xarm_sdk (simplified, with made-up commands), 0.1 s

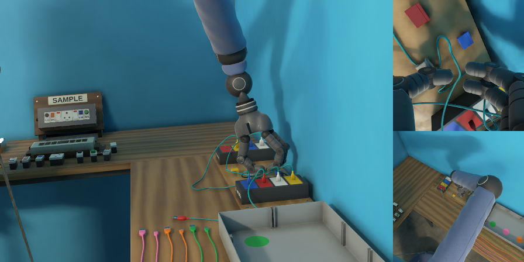R 878 -120 44, 22 -21 -95, 70 -65 30, 16, tips 0 -20 159, 15 19 160, -15 19 160. Base. Camera 340 -1481 537, 23 94 -24, 97 -25 -6
arm.set_servo_cartesian([878.0, -119.8, 44.2, 162.5, 0.3, 46.9])
arm.set_gripper_position(91)
arm.move_thumb(0.0, -20.0, 158.7)
arm.move_index(15.2, 18.9, 160.2)
arm.move_middle(-15.2, 18.6, 160.1)
base.move(0.0, 0.0, 0.0)

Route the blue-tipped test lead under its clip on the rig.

arm.set_servo_cartesian([878.0, -119.4, 44.3, 162.4, 0.2, 46.9])
arm.set_gripper_position(48)
arm.move_thumb(0.0, -15.5, 158.7)
arm.move_index(15.2, 14.4, 160.2)
arm.move_middle(-15.2, 14.1, 160.1)
